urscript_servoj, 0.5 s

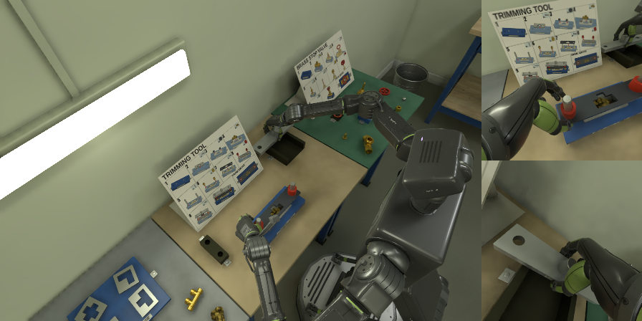R joints 90 40 -101 73 64 -54 53, 652 -264 58, -2 -1 -100, 99 -13 -2, 52, tips 15 14 124, 24 80 125, 6 81 125, -10 40 63, -21 40 56. L joints 33 65 -32 122 71 -57 46, 446 198 107, -6 -49 -87, -99 14 -1, 50, tips 15 -14 124, 23 -79 125, 7 -79 125, -10 -40 66, -22 -39 60. Torso joints 441. Base. Camera 167 585 1143, 39 -47 -79, -81 -58 -6
servoj([1.5622, 0.6898, -1.7709, 1.2825, 1.1119, -0.9435, 0.9312]) # right
rq_move(118) # right
set_thumb([0.015, 0.014, 0.124]) # right
set_index([0.024, 0.080, 0.125]) # right
set_middle([0.006, 0.081, 0.125]) # right
set_ring([-0.010, 0.040, 0.063]) # right
set_little([-0.021, 0.040, 0.056]) # right
servoj([0.5733, 1.1411, -0.5668, 2.1284, 1.2429, -0.9896, 0.8028]) # left
rq_move(122) # left
set_thumb([0.015, -0.014, 0.124]) # left
set_index([0.023, -0.079, 0.125]) # left
set_middle([0.007, -0.079, 0.125]) # left
set_ring([-0.010, -0.040, 0.066]) # left
set_little([-0.022, -0.039, 0.060]) # left
set_torso([0.441])
set_base([0.000, 0.000, 0.0000])

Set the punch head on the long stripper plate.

servoj([1.6285, 0.7153, -1.7351, 1.3356, 1.1449, -1.0265, 0.9101]) # right
rq_move(157) # right
set_thumb([0.019, 0.055, 0.111]) # right
set_index([0.021, 0.059, 0.121]) # right
set_middle([0.006, 0.059, 0.118]) # right
set_ring([-0.010, 0.041, 0.058]) # right
set_little([-0.021, 0.041, 0.053]) # right
servoj([0.3895, 1.5064, -0.3750, 2.0646, 1.7055, -0.7474, 0.6508]) # left
rq_move(121) # left
set_middle([0.006, -0.079, 0.125]) # left
set_little([-0.022, -0.039, 0.059]) # left
set_base([0.000, 0.000, 0.0003])
